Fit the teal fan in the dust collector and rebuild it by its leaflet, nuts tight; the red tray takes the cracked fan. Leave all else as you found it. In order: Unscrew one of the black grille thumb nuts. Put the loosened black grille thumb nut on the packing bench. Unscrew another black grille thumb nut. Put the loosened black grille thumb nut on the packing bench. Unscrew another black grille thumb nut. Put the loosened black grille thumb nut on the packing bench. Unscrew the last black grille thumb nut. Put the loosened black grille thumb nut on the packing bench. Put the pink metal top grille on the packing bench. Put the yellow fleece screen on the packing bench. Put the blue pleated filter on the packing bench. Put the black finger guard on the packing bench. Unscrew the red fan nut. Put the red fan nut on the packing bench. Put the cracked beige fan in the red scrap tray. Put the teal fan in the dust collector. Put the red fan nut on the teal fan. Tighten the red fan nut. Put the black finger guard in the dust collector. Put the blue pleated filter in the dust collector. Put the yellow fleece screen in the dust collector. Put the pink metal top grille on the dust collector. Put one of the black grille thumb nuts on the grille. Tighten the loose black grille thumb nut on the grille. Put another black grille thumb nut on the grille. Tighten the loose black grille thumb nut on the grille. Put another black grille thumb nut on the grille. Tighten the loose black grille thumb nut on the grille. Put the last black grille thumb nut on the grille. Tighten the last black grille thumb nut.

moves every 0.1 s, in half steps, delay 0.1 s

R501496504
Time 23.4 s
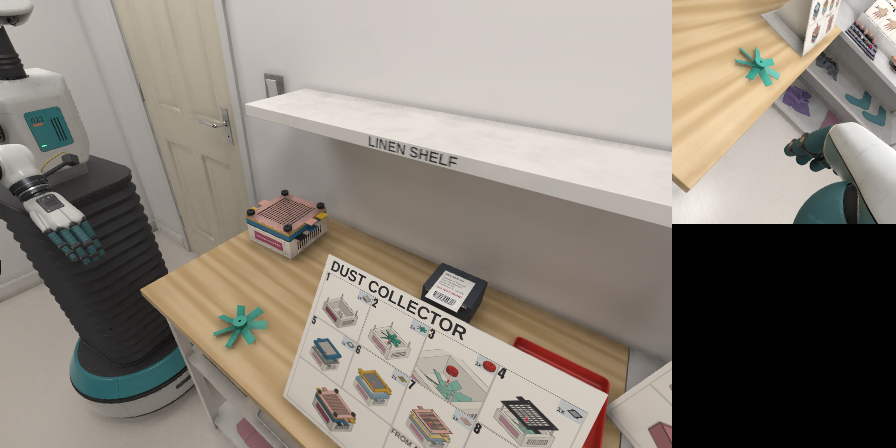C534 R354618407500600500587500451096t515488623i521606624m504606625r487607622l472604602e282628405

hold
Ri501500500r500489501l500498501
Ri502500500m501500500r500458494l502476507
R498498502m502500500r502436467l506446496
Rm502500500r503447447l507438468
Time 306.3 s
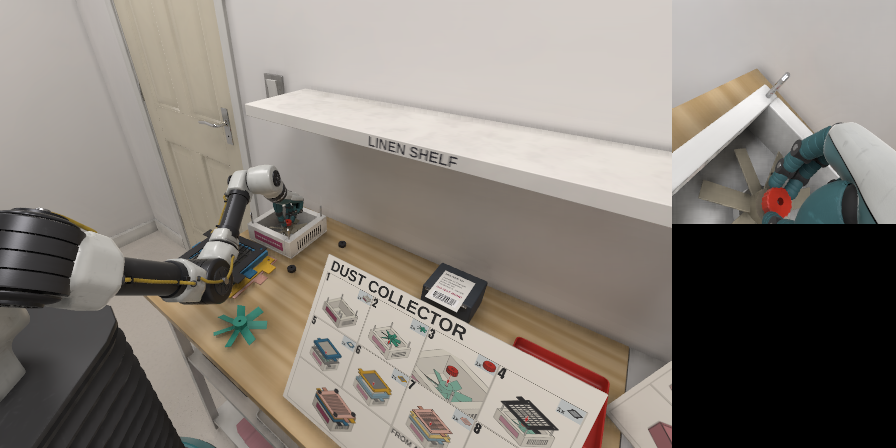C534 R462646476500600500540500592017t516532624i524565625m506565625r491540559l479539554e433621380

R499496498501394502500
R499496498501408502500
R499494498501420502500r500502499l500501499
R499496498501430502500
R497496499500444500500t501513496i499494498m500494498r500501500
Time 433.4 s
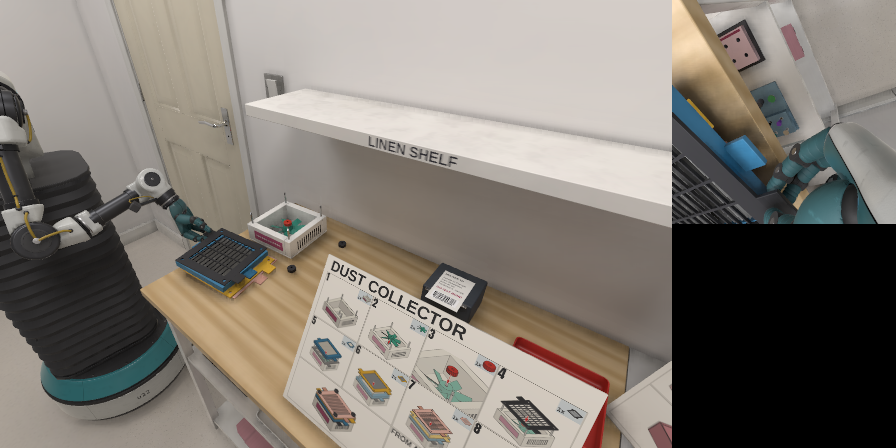C534 R402648463594524477477597505010t515535624i524559625m506560625r490540566l479539560e307626425

Rt500501500i500499500m500499500r500500499l501500500
Rt500507498i500496499m500496499l500500499
Rt500503501i500497501m500496501l501500500
Ri500495500m500495500r500500501
Rt500498500i500500499m499500500
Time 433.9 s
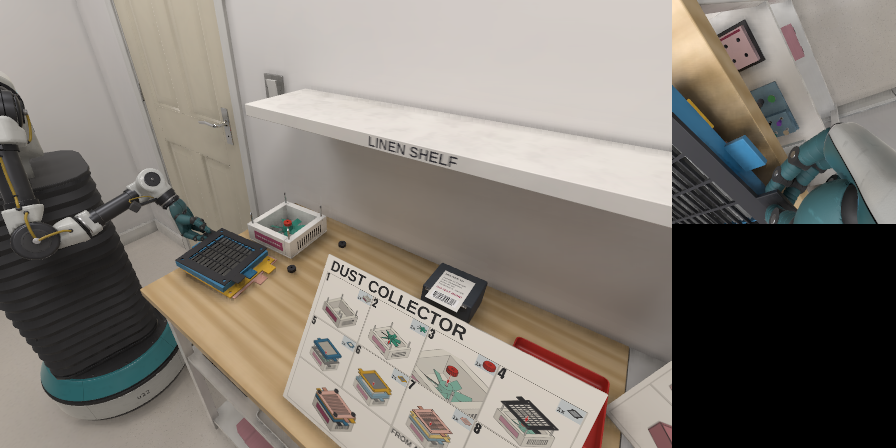C534 R402648463594524477477597505002t515539624i524556625m506556625r490540566l479539559e307626425

Rt501506497i499497498m500498498r500500499l500500499
Rt501514494i499495497m499495496r500500497l500500497
Rt502518493i498492497m500492496
Rt502516494r500500497
Rr500500497l501501498
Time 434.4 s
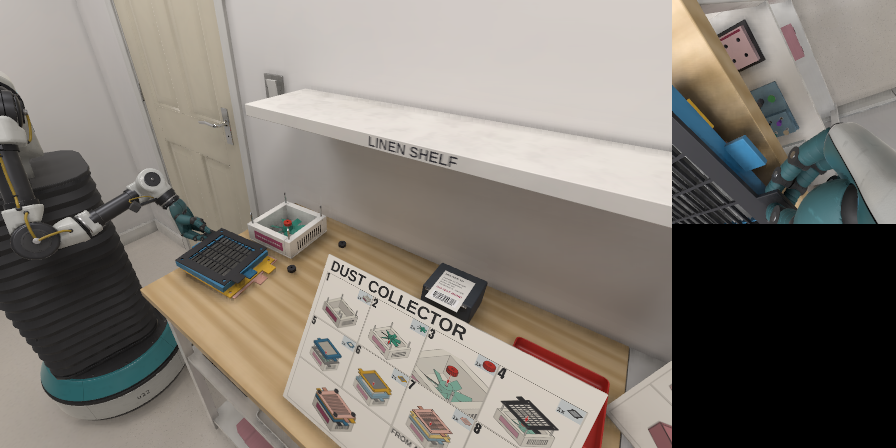C534 R402648463594524477477597505000t515540623i524555625m506555625r490540564l479539557e307626425

Rl501501498
Rr500500497l501501498
Rr500500497l500500498
hold
Rt501515494r500501497l500500498
hold
R499496502497500490500
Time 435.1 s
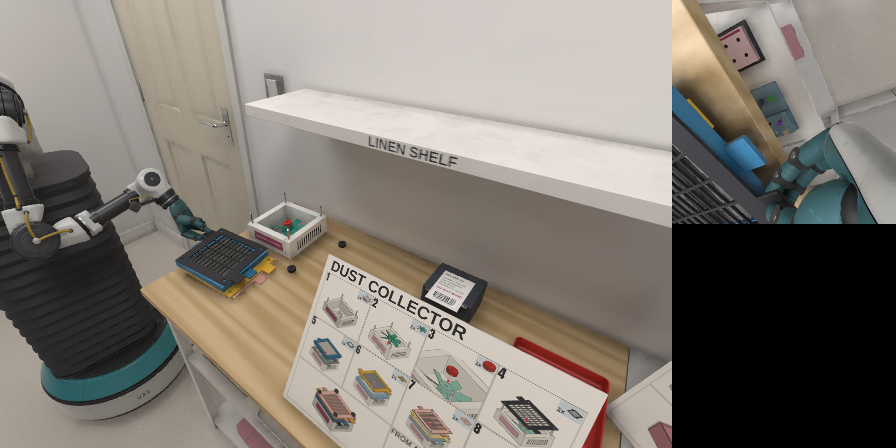C534 R402648463594524477477597505000t515541623i523555625m507554625r491540558l479540553e307626425

R499490502488500476500r499501499l500501499
R498488499482500465500
R498486499479498462500
R500484500477496459500r500501499l500501499
R503482499477496459500
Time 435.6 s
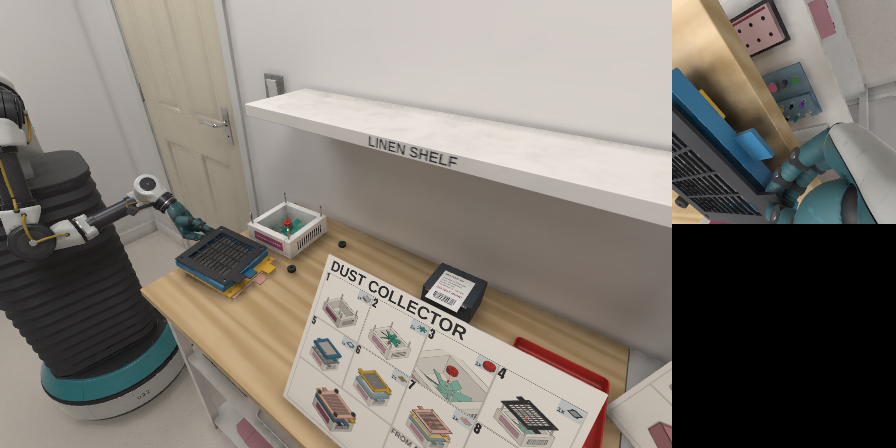C534 R403645463597502476497600495000t516540624i523555625m507553624r490542557l479541552e298630430

R503476499481496467500
R504466500487496478500m499496498r500501500
R504456500492498486500
R502450501
R506448507
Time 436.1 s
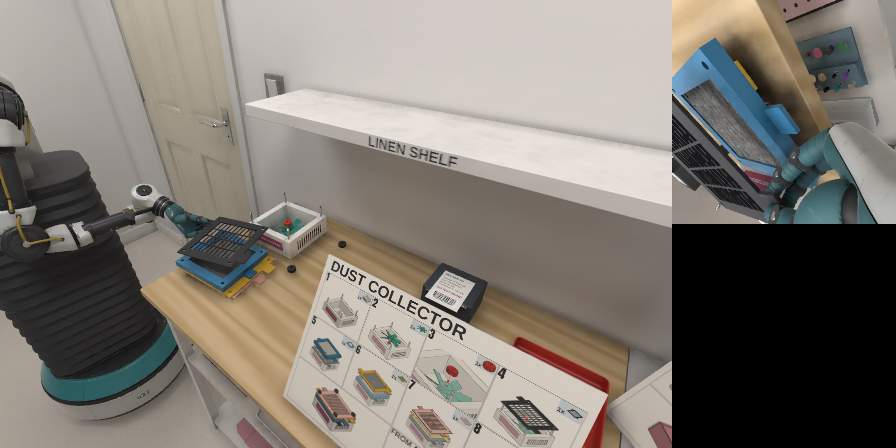C534 R404638462595475481522596482000t516540624i523555625m506553624r490543556l478542551e295630430

R516450515
R533448526500504500500
R547448538500506500500
R557452546501506503500
R564458551501506503500t499516493
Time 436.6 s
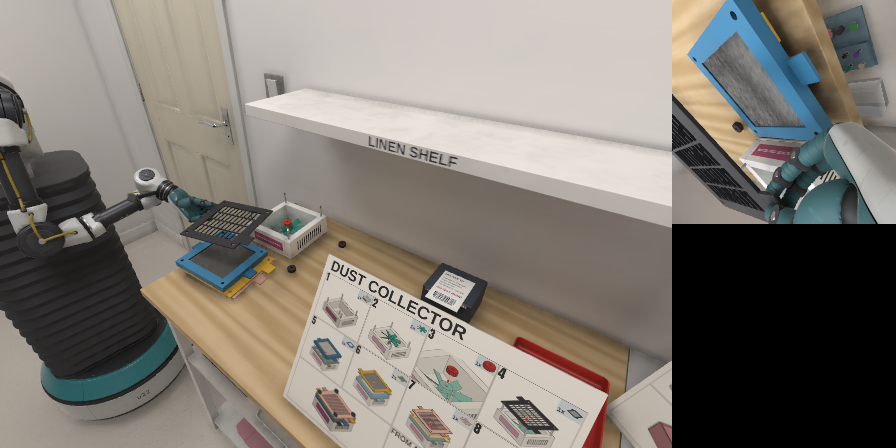C534 R408626466594474479522596481000t516540624i523555625m506553624r490543556l478542551e303631436

R567470554501506503500
R567482559501506503500
R567496560503506503500
R564506562503506503500
R560514560501506503500
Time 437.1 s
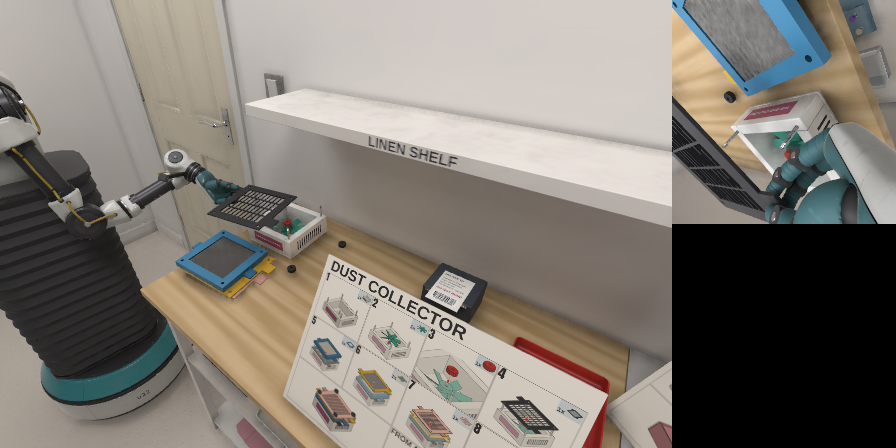C534 R427620480594477473518597482000t516540624i523555625m506553624r490543556l478542551e319631459

R558518561501506503500
R555518562501506503500
R549516560501504503500
R542512553501504503500
R531510542
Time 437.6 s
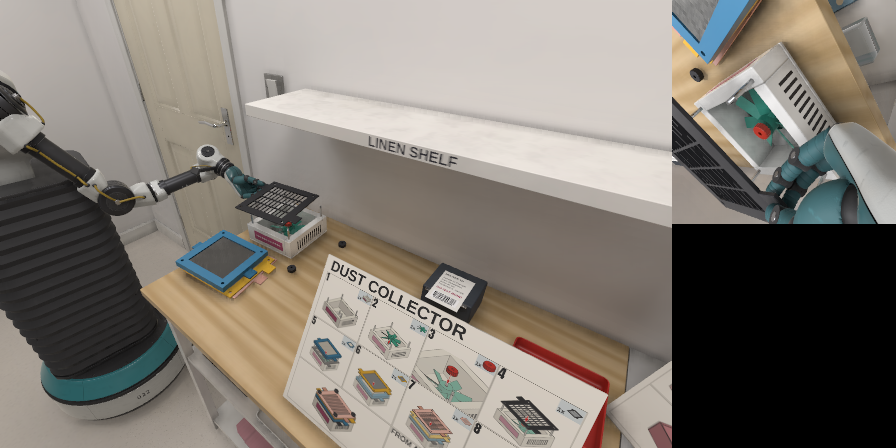C534 R443625496592480467515597482000t516539624i523555625m506553624r490543556l478542551e331623480

R520504527t498517493m500497499
hold
hold
hold
R497496501500500500500
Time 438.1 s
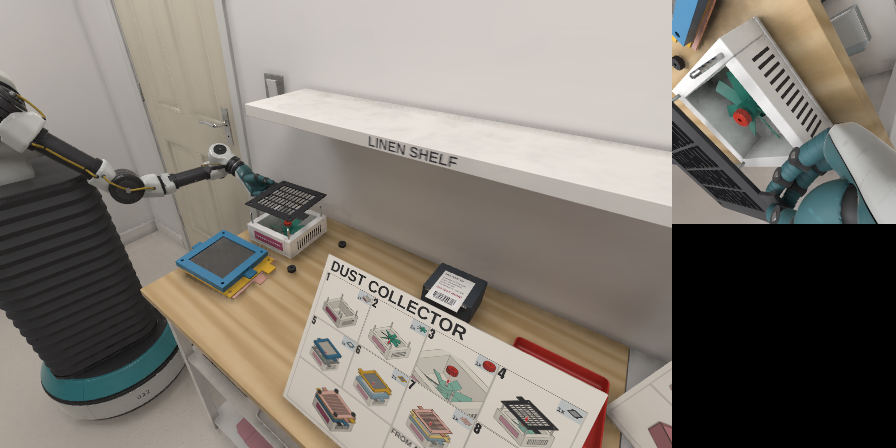C534 R448627502592481466514597482000t515540623i523555625m506553624r490543556l478542551e336618486

R497496501
R498502499501502503500
R499508497502504505500
R500510496502506507500
R500508496502504507500
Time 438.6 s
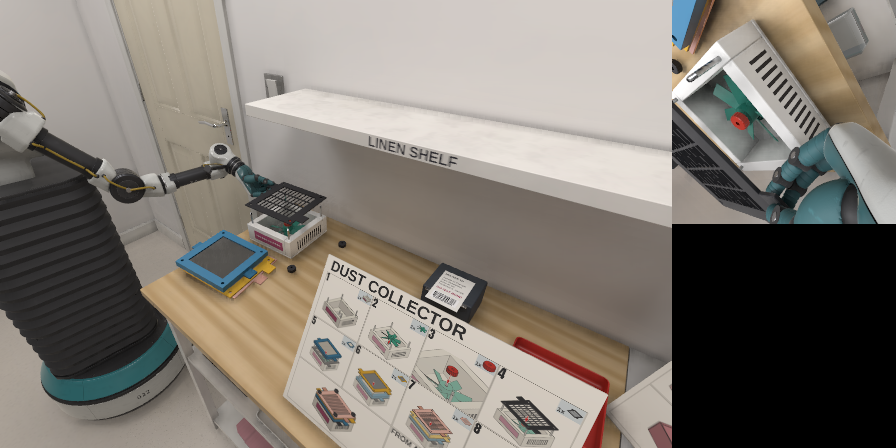C534 R448628502592483465511598483000t515540623i523555625m506553624r490543556l478542551e336618487

R497504497
R496500499500502500500
hold
hold
hold
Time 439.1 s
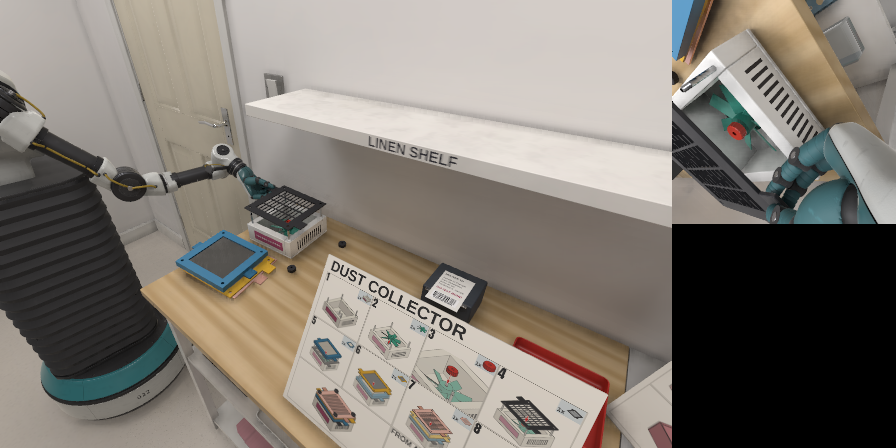C534 R448630501591486462508598484000t515540623i523555625m506553624r490543556l478542551e337617488

hold
hold
R496494500
hold
R496494499
